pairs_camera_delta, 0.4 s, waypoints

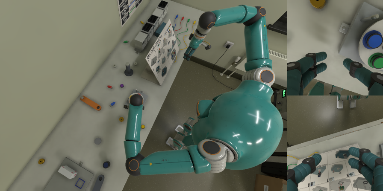R 290 -255 827, -1 39 92, -65 70 -30, 50, tips 0 -34 146, 12 33 147, -12 33 147. L -38 119 915, 0 39 92, 10 -92 39, 30, tips 0 24 145, 12 -23 147, -12 -23 147. Base. Camera 969, 2 -39 -92

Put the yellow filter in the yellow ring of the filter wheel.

R: position x=+0 y=+0 z=+0 grip=+1 thumb thumb_x=+0 thumb_y=+0 thumb_z=+0 index index_x=+0 index_y=+0 index_z=+0 middle middle_x=+0 middle_y=+0 middle_z=+0 | L: position x=+32 y=+81 z=+0 rotation rx=+0.1 ry=+12.0 rz=+29.4 grip=+7 thumb thumb_x=+0 thumb_y=+4 thumb_z=+1 index index_x=+0 index_y=-3 index_z=+0 middle middle_x=+0 middle_y=-3 middle_z=+0 | base forward=+0 left=+0 turn_left=+0.0
